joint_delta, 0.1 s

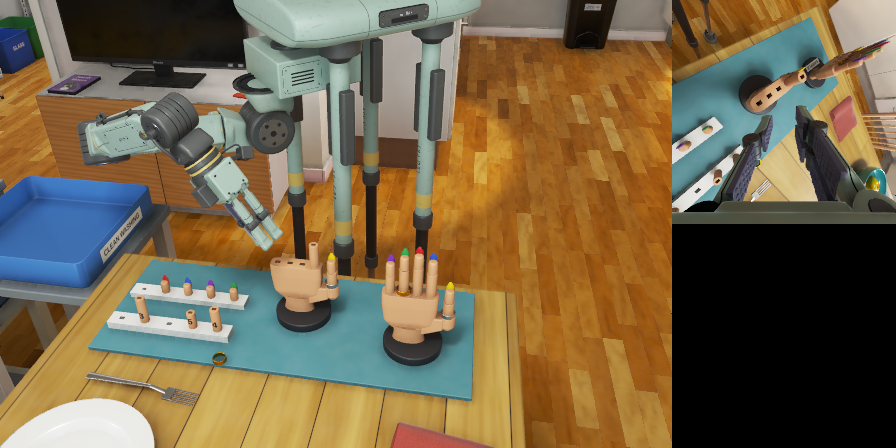R joints 5 95 -63 111 120 -83 94, 403 409 1016, -41 37 -83, -21 85 48, 29. Torso joints 605. Base. Camera 683 1257 1622, -37 -74 -55, -88 47 -3

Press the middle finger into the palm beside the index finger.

R526499520548398468304500 B500500500
